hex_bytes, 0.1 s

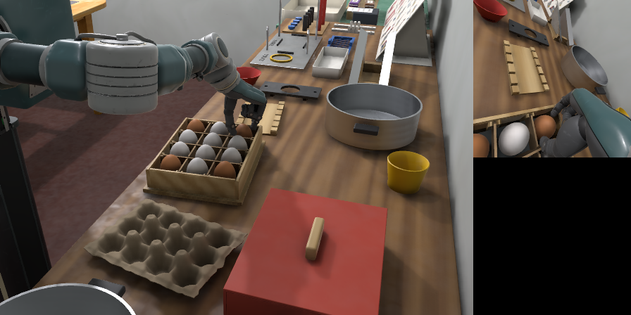R 16 501 1002, -2 100 0, 83 2 56, 25, tips 15 20 124, 14 75 125, 7 45 63, -10 42 56, -22 41 51. Base. Camera 566, 0 50 86, 100 0 0

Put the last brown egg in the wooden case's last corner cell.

7D27A27738068098EDB608008008008008008008007F38288067FA8227FB7F380D800800800
